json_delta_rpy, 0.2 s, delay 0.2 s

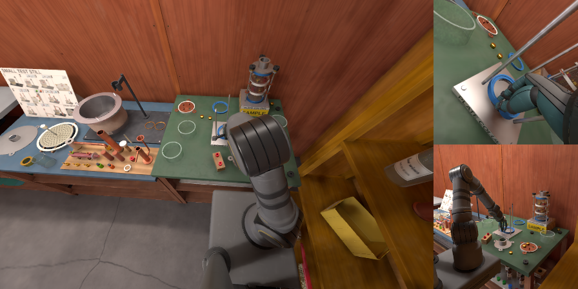R 466 143 43, 1 0 -100, 99 12 0, 0, tips 14 30 106, 18 43 106, 2 42 107. Base. Camera 9 163 667, 54 3 -84, 6 -100 0

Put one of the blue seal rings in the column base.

{"arm": {"position": {"x": -0.1, "y": -0.1, "z": 0.3}, "rotation": {"roll": 0.0, "pitch": 0.0, "yaw": -0.2}}}
